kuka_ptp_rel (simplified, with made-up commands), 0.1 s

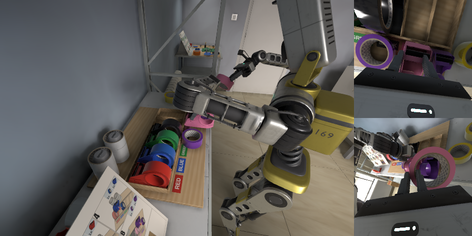R joints 113 98 -100 139 126 -43 -7, 338 -183 259, 40 79 -46, 72 -59 -38, 17. L joints 101 17 -105 107 77 -84 115, 441 42 104, 35 14 -93, 40 -92 1, 49. Torso joints 448. Base. Camera 115 680 605, 45 -67 -59, -83 -56 1

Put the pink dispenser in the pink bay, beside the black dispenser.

R: PTP_REL {A1 0.12, A2 -1.97, A3 0.00, A4 -0.61, A5 0.40, A6 0.34, A7 0.27}
R: GRIP(0.0)
L: PTP_REL {A1 0.57, A2 2.90, A3 2.10, A4 0.49, A5 0.57, A6 1.44, A7 -2.76}
L: GRIP(30.0)
SET_torso({t1 -1.0})
